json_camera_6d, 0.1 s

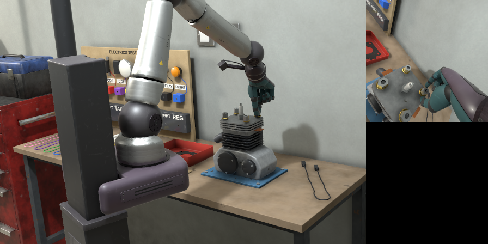R 248 -36 1721, 7 97 25, 36 -25 90, 15, tips 14 26 124, 15 68 125, 6 44 74, -10 40 66, -21 39 59. Base. Camera 1451, -7 -96 -26
{"arm": {"position": [0.248, -0.036, 1.721], "rotation": [-0.932, -0.023, 0.363, 0.356, -0.254, 0.899], "gripper": 0.015, "thumb": [0.014, 0.026, 0.124], "index": [0.015, 0.068, 0.125], "middle": [0.006, 0.044, 0.074], "ring": [-0.010, 0.040, 0.066], "little": [-0.021, 0.039, 0.059]}, "base": [0.000, 0.000, 0.000]}

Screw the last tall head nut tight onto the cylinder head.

{"arm": {"position": [0.249, -0.039, 1.722], "rotation": [-0.971, 0.127, -0.201, -0.227, -0.240, 0.944], "gripper": 0.015, "thumb": [0.015, 0.025, 0.124], "index": [0.015, 0.068, 0.125], "middle": [0.006, 0.044, 0.074], "ring": [-0.010, 0.040, 0.066], "little": [-0.022, 0.040, 0.060]}, "base": [0.000, 0.000, 0.000]}
